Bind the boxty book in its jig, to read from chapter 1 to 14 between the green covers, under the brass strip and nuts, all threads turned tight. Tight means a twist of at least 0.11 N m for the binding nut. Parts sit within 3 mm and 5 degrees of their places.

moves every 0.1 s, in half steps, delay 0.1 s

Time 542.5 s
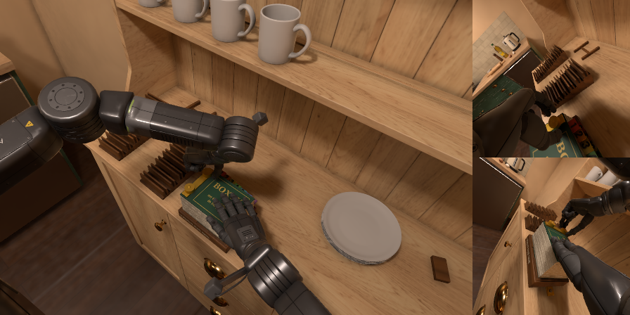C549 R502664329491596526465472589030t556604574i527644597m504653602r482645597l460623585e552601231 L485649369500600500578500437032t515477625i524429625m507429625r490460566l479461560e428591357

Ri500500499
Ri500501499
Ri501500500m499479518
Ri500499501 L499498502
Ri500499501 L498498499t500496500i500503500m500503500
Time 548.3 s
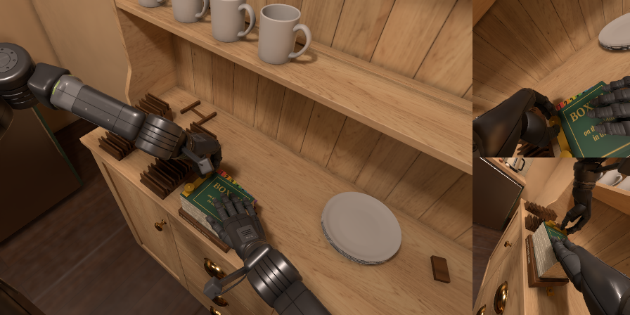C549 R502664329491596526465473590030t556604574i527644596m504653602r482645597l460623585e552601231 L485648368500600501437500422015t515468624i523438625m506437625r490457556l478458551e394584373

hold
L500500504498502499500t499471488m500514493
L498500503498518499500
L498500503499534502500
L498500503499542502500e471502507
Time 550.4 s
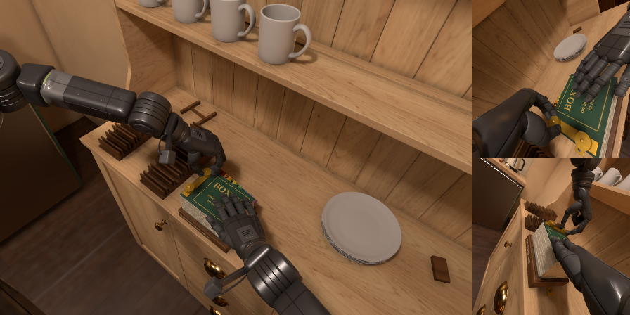C549 R502664329491596526465473590029t556604574i527643597m504653602r482645598l460623585e552601231 L485648369500600500404500474015t518468624i523438625m507438625r490457556l478458551e384589376

Ri500499502m499479519 L498500503500504500500
Ri500499500 L498500503500518500500t496471488
Ri500499501 L498500503500534500500e494508503
Ri500495504m499480518 L498500503500542500500
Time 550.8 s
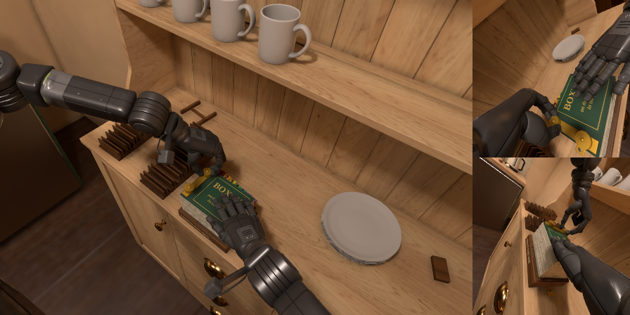C549 R502664329491596526465472589030t556604574i527643597m505654602r482645597l460623585e552601231 L484648369500600500402500481014t518468624i523438625m507438625r490457556l478458551e383590376

Ri500499500 L500500504498542499500t494471488
Ri500500499m499480517r500501500 L500500504498528499500
Ri500500498 Lt491472488i499515494
Ri500500498
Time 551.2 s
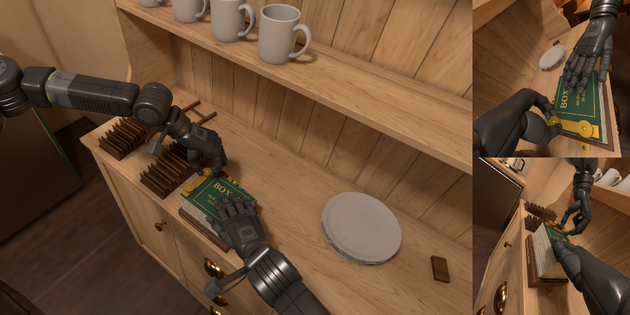C549 R502664329491596526465472589029t556604574i526642599m504653603r482645598l460623585e552601230 L485648369500600500400500504014t521467624i523438625m507438624r490457556l478458551e383594376

Ri501500497r500500499 Lt489472487
Rm499481516r500499500
Ri501500497r500500499 L498500503500504500500t488472487i497512495
Ri500499498 L498500503500506500500t496479493i498509497m500510496
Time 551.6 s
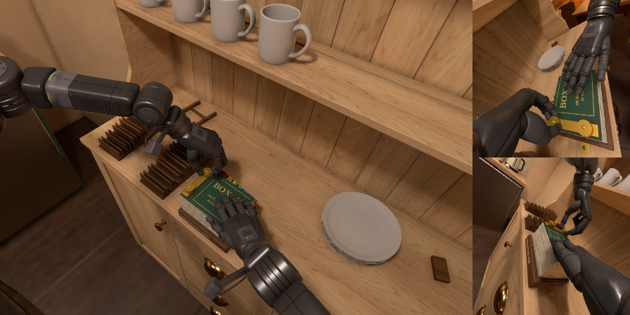C549 R502664329491596526465472590029t556604574i527642596m504653602r482645597l460623585e552601231 L484648368500600500400500505013t520467624i525440625m506438625r490457556l478458551e383594376

Ri500499502 L500500504499512502500t497493498i499503499m500504498
Ri500500502r500500501 L500500504499520502500t501501500i500499500m500501500
Rm500479517 L500500504500528500500t500502500i500498500m500499500
Ri499500501 L500500504500530500500t499502500i500498500m500498500
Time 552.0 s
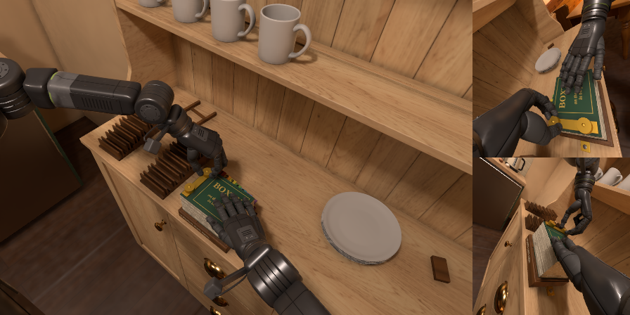C549 R502664329491596526465473590030t556604574i527643596m504654601r482646597l460623585e552601231 L485648369500600500401500515015t522468624i525438625m506437625r490457556l478458551e384596377

Ri499499502 L498500503498528499500t498502500i500498500m500497500
Rm499478518r500501499 L499500502498524499500t497506500i500494500m500494500r500501501l500501501
Rm499480518 L499500502500520500500t494512499i500489500m500489500r500500503
Ri500500501r500500499 L499500502500516500500i499491500m500491500r500501504l501502505
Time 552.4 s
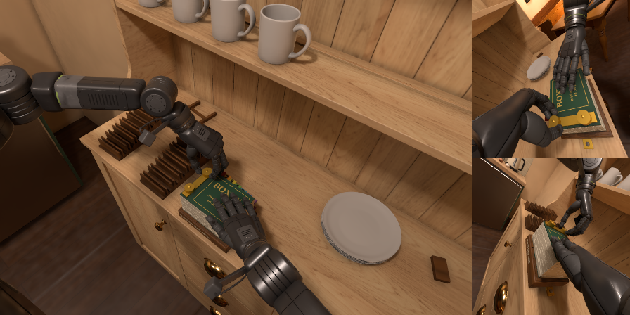C549 R502664329491596526465473590029t556604574i527643597m504653601r482646597l460623585e552601231 L485648369500600500406500533025t520473624i525434625m506432625r490458557l478459551e386600377

Rm500480518r500499501 L501500503500510500500t496506500m500496500r500501503l501501504
Rm500479518r500499501 L499500502r500503504l501501506
Ri500498503 Lr500502504
Ri500497504 Lt499499500l501501504
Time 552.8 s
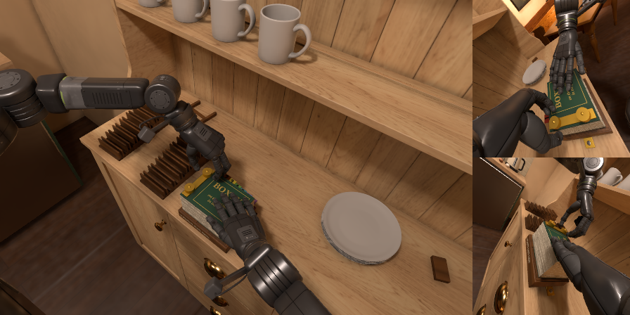C549 R502664329491596526465473590030t556604574i527644596m505654601r482646597l460623585e552601231 L485648369500600500408500539040t516481624i524426625m506426625r490460562l478460557e386601377

Lr500500502l500500502
Rm499479518 L499498502r500500502
Ri500500499m499479518 L499494502
Ri499496503 L499488502e503484499
